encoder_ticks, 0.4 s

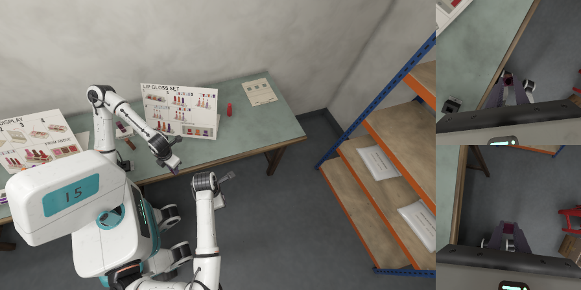R joints 124 22 -96 94 -70 92 -103, 461 -71 966, 20 -3 -98, -11 -99 0, 25. L joints -24 141 49 129 134 -72 94, 306 173 908, 0 0 -100, 51 -86 0, 25. Torso joints 199. Base. Camera 385 -296 1836, 16 48 -86, 92 -39 -4
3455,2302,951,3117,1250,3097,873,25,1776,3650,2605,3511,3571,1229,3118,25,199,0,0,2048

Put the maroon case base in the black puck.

3456,2301,951,3118,1250,3096,875,0,1776,3650,2605,3511,3571,1229,3119,0,199,0,0,2190
